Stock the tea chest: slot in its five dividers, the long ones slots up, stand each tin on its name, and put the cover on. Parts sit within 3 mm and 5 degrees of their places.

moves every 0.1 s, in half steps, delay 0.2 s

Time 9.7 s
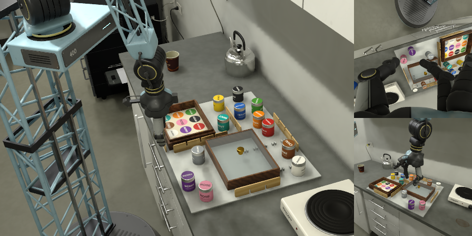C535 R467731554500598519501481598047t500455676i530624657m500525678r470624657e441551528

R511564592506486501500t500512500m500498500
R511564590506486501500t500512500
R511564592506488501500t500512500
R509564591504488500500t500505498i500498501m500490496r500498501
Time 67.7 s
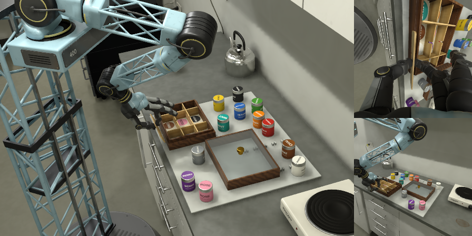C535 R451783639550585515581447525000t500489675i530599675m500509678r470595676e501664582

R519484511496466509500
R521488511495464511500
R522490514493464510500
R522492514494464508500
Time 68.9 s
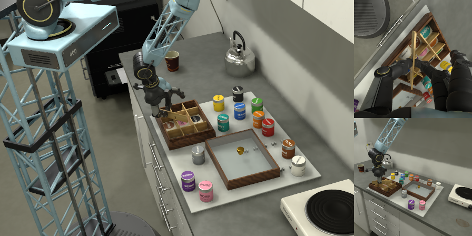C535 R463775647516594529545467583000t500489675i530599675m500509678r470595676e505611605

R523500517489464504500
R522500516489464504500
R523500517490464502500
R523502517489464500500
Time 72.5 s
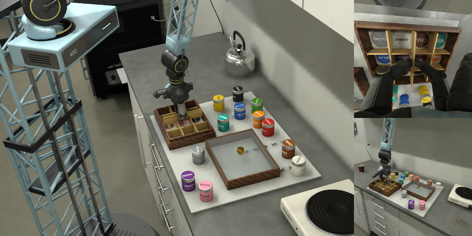C535 R476787656498599513472487595000t500489675i530623658m500509678r470626656e497604646

R498516499
R498516499
R500518500
R501516498
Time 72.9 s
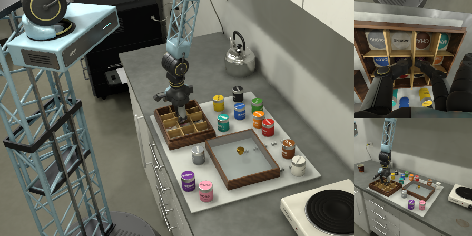C535 R476791656498599513472487595000t500489675i530623658m500509678r470626656e497608646

R501510498
hold
hold
R498500499
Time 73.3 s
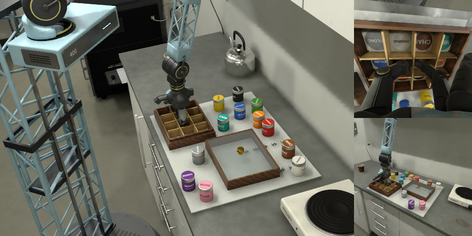C535 R476794656498599513472487595000t500489675i530623658m500509678r470626656e498611647

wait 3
R500500500t500512495m500481491
R500502500t500499500i500501500m500499500
Rm500501500
hold
Rt500499499i500500501m500500499
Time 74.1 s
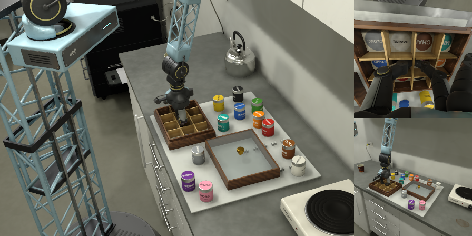C535 R476794656498599513472487595000t500487675i530623658m500510678r470626656e498612647

R500498500i500498502m500500499
R500490500t500495500i500499501m500504500
R500480500t500490501i500501500m500510500
R500464500t500490501i500503497r500499501
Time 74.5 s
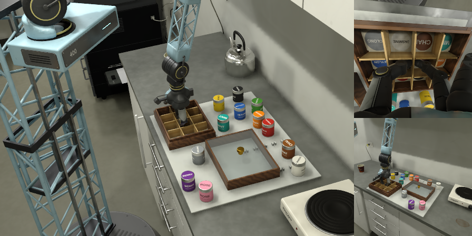C535 R476794656498599513472487595003t500486675i530622659m500512678r470626656e498612647

R500454500t500494501i500503497m500506500
R501458498
R499468497e499470482
R500482500e500486485
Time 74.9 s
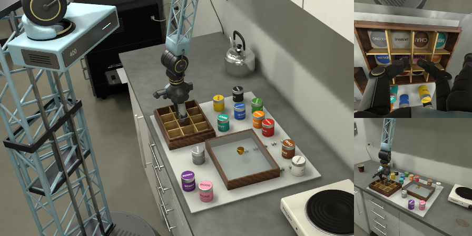C535 R476786656498599513472487595020t500477676i530624658m500521678r470625657e497605646

Re501496494
hold
hold
R505492498t500498500m500502500
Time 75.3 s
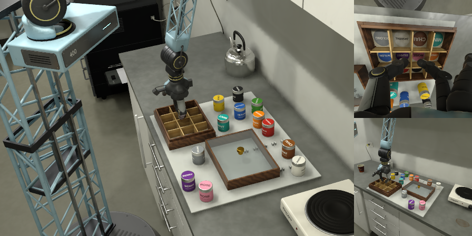C535 R476783656498599513472487595021t500477676i530624657m500521678r470625657e496600644

R514480497t500495500m500506500
R533476495500504500500t500491500m500509500
R553480492497510501500t500489500m500511500
R576486489496514500500t500488500m500511500
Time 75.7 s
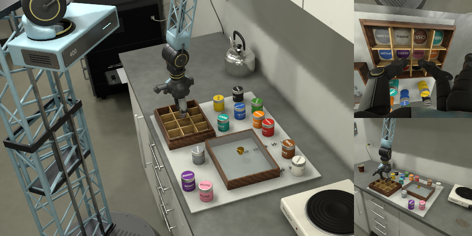C535 R478780656498599513472487595027t500474676i530624657m500524678r470625657e496598643

R592492487494516499500t500488500m500511500
R602496485494518499500t500488500m500511500
R605500484494518499500t500491500m500508500
R600502486494516499500m500505500
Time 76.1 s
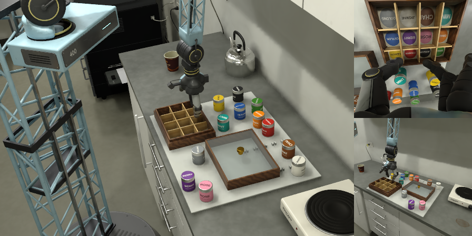C535 R496778653499600510483490598053t500461676i530624657m500537678r470625657e496594637

R588504488493516501500
R571506491496512500500
R553508492496508498500
R531510494498506499500
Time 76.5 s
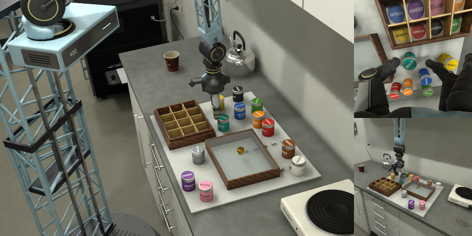C535 R516778650499600505495495600066t500454676i530624657m500543678r470625657e498595633

R513508499498504499500
hold
R500502500
hold
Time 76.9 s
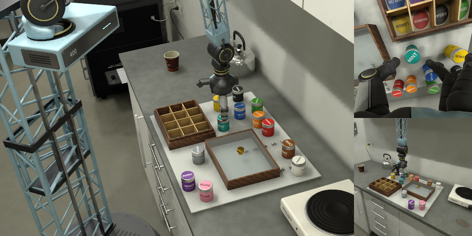C535 R522780649500600504499496600066t500454676i530624657m500544678r470625657e499598633

hold
hold
hold
hold
R498516499t500502500m500498500
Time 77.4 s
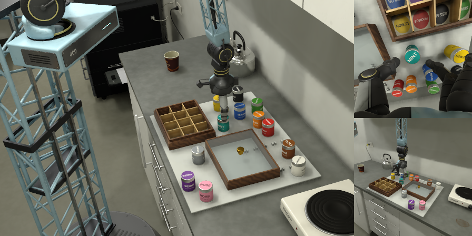C535 R522780649500600504499496600066t500454676i530624657m500544678r470625657e499599634

R497532501t500505500m500495500
R499538502
R500534500t500505500m500495500
R498524499t500505500m500495500
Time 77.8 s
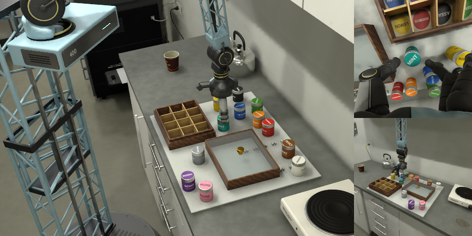C535 R522785649500600504499496600061t500456676i530624657m500541678r470625657e500602634

R498516499t500505500m500495500
R502508501t500505500m500495500
Rt500506500m500495500
Rt500501500m500495500
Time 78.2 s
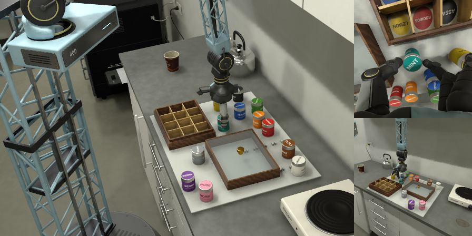C535 R522790649500600504499496600051t500461676i530624657m500535678r470625657e501607635

Rt500503499m500496499
Rt500508498i500495504m500488497r500496504
Rt500514496i500493506m500480494r500493506
R501488498t500516496i500492506m500478493r500493506
R498474499t500516496i500492506m500478493r500492506
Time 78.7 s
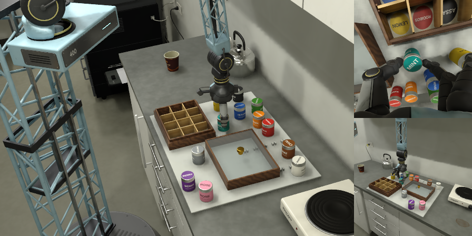C535 R522790649500600504499496600046t500463676i530623658m500533678r470624658e501608635

R500454500i500492506r500492506
R497440501i500492505r500492506
R482428505500504500500i500492505r500492505
R461426514499508502500i500492505m500477493r500492505
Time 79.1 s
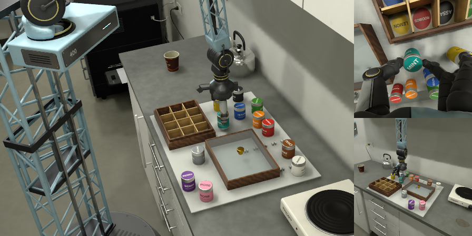C535 R522785649500600504499496600044t500465676i530613666m500532678r470614665e500603634

R434444526499516502500i500492505r500494504
R411470536499522502500i500492505r500493504
R398490539499524502500i500492504r500495503
R398496541500522500500r500498501
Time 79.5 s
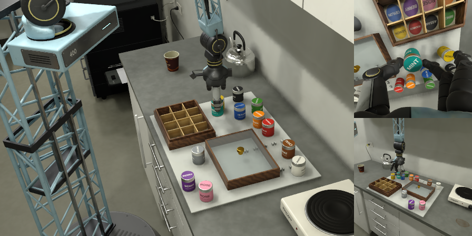C535 R514770652500600504505496600044t500465676i530604672m500532678r470605671e494588638

R396500540500522500500r500498501
R398500541499524502500i500498501
R398500541499524502500
R400498540499522502500
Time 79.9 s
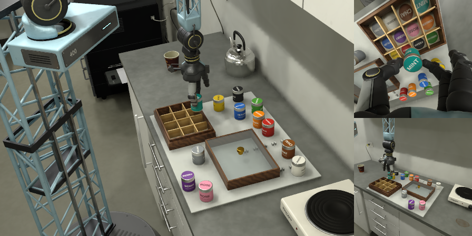C535 R492769661501600504523496597044t500465676i530596676m500532678r470601674e487585652

R406498536500520500500e468504554
R417500532500520500500e473506547
R432502525499516502500e477508538
R448502519499512502500e484506528
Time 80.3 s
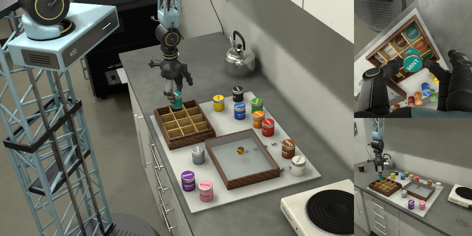C535 R471769670501600504539496592044t500465676i530595676m500532678r470600675e480585666

R467502512e491506516
R482500507500502500500e493504510
R492500503500502500500
hold
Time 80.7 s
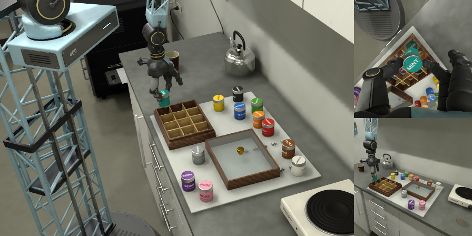C535 R460769675501600503548497588044t500465676i530595676m500532678r470600675e476586672

hold
hold
hold
hold
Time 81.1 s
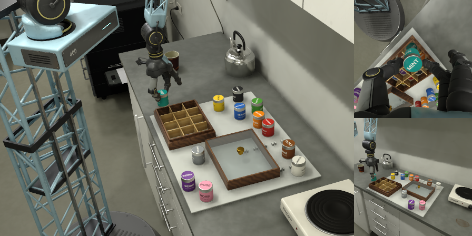C535 R459770675502600503549497587044t500465676i530595676m500532678r470600675e476586673

hold
R496512498503500499500
R496528498505500498500
R499546497
R501554498
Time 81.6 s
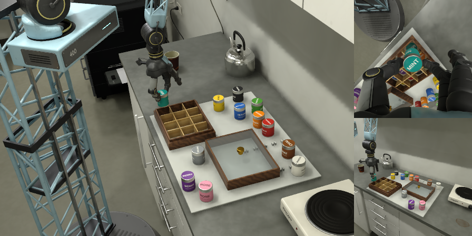C535 R459770675502600504549496587044t500465676i530595676m500532678r470600675e477587673

R498552499
R497546501
R498534499
R500522500
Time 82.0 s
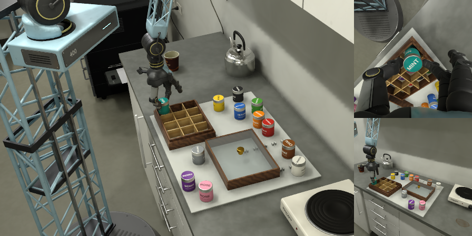C535 R458781675502600505549495587044t500465676i530595676m500532678r470600675e482599672

R500510500
hold
hold
hold
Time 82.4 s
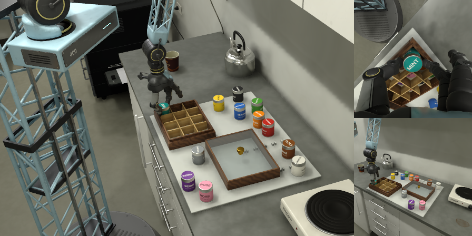C535 R458787675502600505548494587044t500465676i530595676m500532678r470600675e483605673

R500500500t500508498m500488497
R500502500t500501500m500499500
Rt500499500m500501500
hold
Rt500499500m500500499
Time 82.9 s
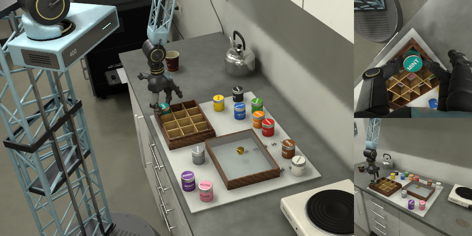C535 R458787675502600505548494587046t500464676i530595676m500534678r470600675e483605673

R500496500t500499500
R501488498t500495500i500502499m500504500r500502499
R501476498t500490500i500515492m500510500r500513492
R508464492i500517491m500510500r500515491
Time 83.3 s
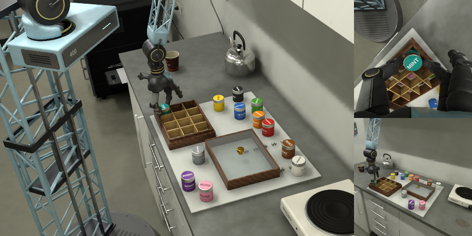C535 R458787675502600505548494587049t500463676i530595676m500535678r470600675e483605673

R522458485t500494500i500516490m500506500r500514490
R548468469i500514490r500511491
R574482455i500512490r500509492
R586492446i500510492r500508493
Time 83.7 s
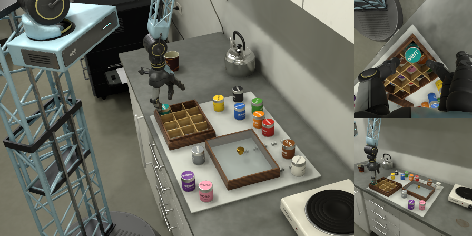C535 R462779673503600505548494587066t500454676i530612667m500544678r470615665e482598670

R591496445r500505496
R590500443r500503498
R592500444i500501499
R592500444
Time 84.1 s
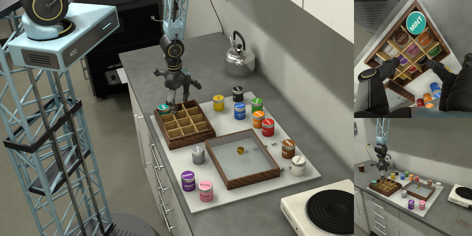C535 R478778663502600505548494587067t500454676i530624658m500544678r470623658e489594656

R592500444
R591500441
R591500441
R592500444
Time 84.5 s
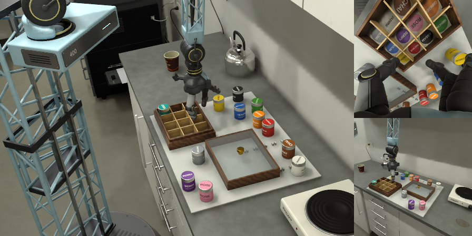C535 R497778650502600505548495587067t500454676i530625657m500544678r470625657e495593641

R592500444498502499500
R592500444
R591498445500500500500
R592498444
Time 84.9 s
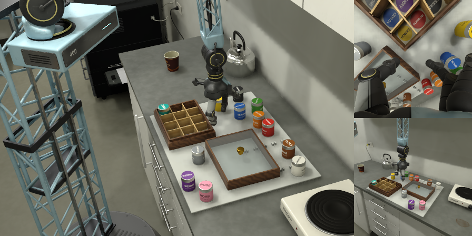C535 R519778636502600504549495587067t500454676i530625657m500544678r470625657e499594627

R590500443e512520453
R590500443e511524459
R591500445e510526456
R592500444e510530452
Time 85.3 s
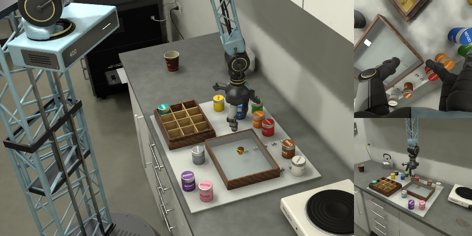C535 R539778624501600504549496587067t500454676i530625657m500544678r470625657e502598615

R590500443498500499500e510536456
R592498444e509538458
R591500445e508542462
R583502449
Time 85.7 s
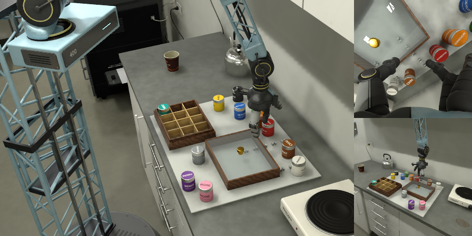C535 R558777611501600504548496587067t500454676i530625657m500544678r470625657e504605605

R573504453
R560506463
R544510473
R527510483
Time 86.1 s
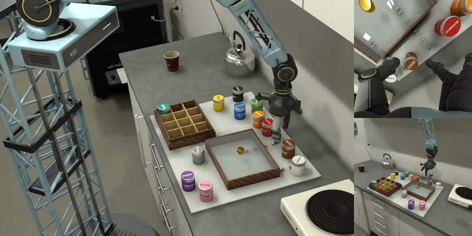C535 R575778601501600503548497587067t500454676i530625657m500544678r470625657e506615597

R512508492
R503506497
R500502500
hold
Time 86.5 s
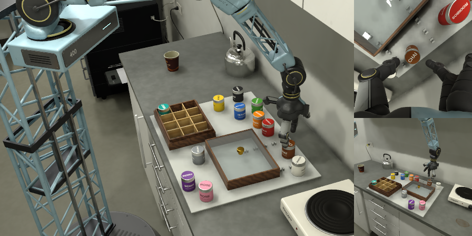C535 R580780597501600503549496587067t500454676i530625657m500544678r470625657e506621595

hold
hold
R500516500t500502500m500499500
R501534503t500505500m500495500
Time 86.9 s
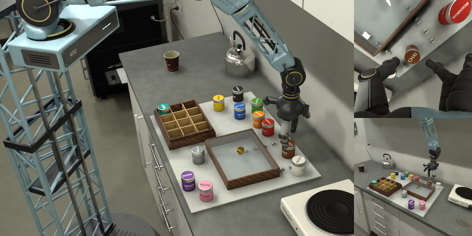C535 R580780597502600503549496587067t500454676i530625657m500544678r470625657e506621595

R501540503
R500534500t500505500m500495500
R500524500t500505500m500495500
R498516499500502500500t500505500m500495500
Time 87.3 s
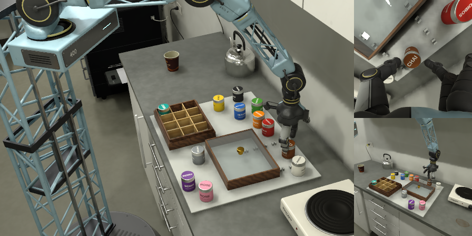C535 R581786598501600503549496587060t500457676i530625657m500541678r470625657e507627595

Rt500505500m500495500
R500502500t500505500m500495500
Rt500501500m500496500
Rt500501500m500500501
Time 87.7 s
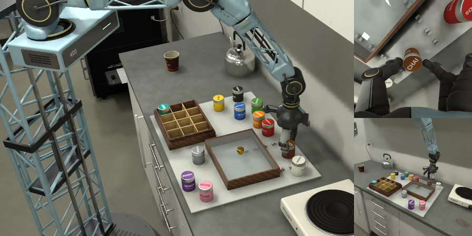C535 R581790598501600503549497587049t500462676i530625657m500534678r470625657e507631595

Rt500506498i500498502m500492498r500499501
R500498500t500512497i500493506m500484495r500495504
R500488500t500516496m500478493r500491508
R500476500i500492506
R500456500i500492506m500478494r500492506
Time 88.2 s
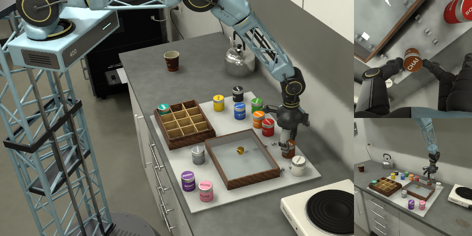C535 R581790598501600503549496587045t500464676i530623659m500532678r470623659e507631595

R496442500i500492506r500492506
R486428507i500492505r500492506
R470426515i500492505r500492505
R444444530i500492505r500496502
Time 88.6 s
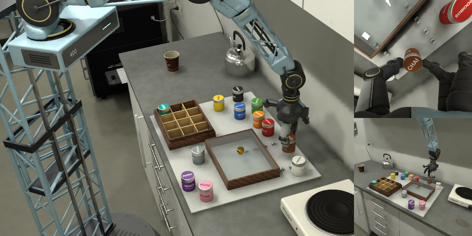C535 R580781598502600503549496587044t500465676i530613666m500532678r470613667e506622595

R419468541i500492505
R405488548i500492505r500496502
R405494548i500494503r500494503
R405498548
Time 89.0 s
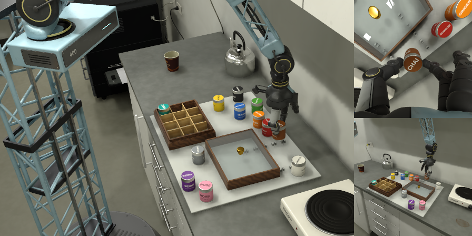C535 R569770604502600503549496587044t500465676i530603672m500532678r470606671e504604598

R408498547i500499500r500495503
R405500548i500498500r500495502
R405500548
R405500548i500498501
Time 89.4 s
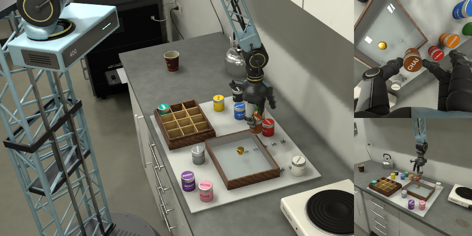C535 R549769615502600503549496587044t500465676i530597675m500532678r470600674e501594606

R405498548r500498501
R405500548
R405500548
R405500548499500502500
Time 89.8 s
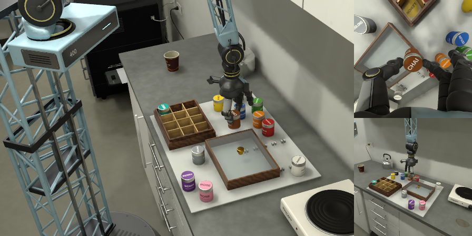C535 R529769625502600503549496587044t500465676i530595676m500532678r470596676e499588616

R405500548
R407498549
R405498548
R406500547
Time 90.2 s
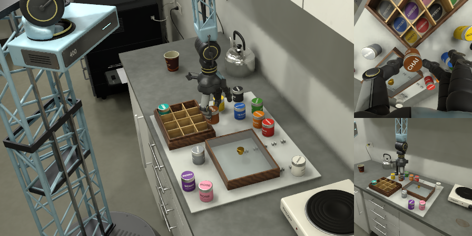C535 R511769635502600503549496587044t500465676i530595676m500532678r470595677e496585628

R406500547e481502559
R405498548e478502560
R408498547e477504564
R414500544e476508561
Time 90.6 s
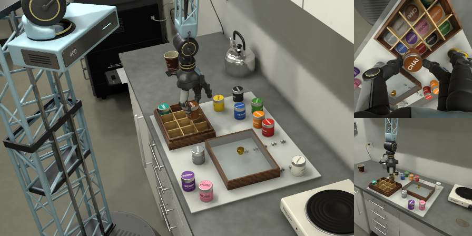C535 R488769647502600503550496587044t500465676i530595676m500532678r470594677e492585642

R422500539e480506552
R436500531e481508544
R453500523e485506535
R470502515e491506522
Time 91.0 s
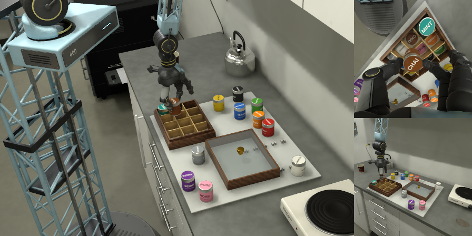C535 R470769657502600503550496587044t500465676i530595676m500532678r470594677e487586655

R483500508e496502509
Re496502505
Re501498498
hold
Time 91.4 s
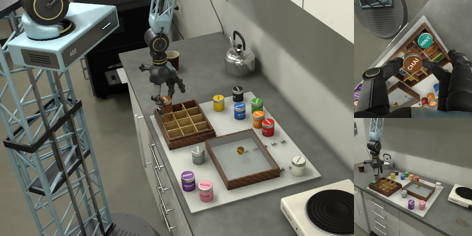C535 R463769661502600503549497587044t500465676i530595676m500532678r470594677e484587661

R500500500
hold
hold
hold
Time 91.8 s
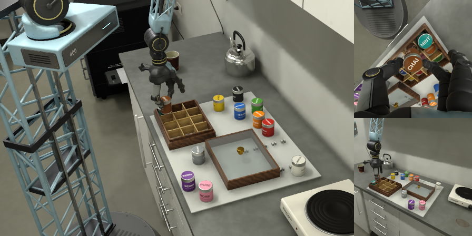C535 R463769661501600503549497587044t500465676i530595676m500532678r470594677e484587660

R501512498
R502528496502500501500
R502546496
R499556497502500501500
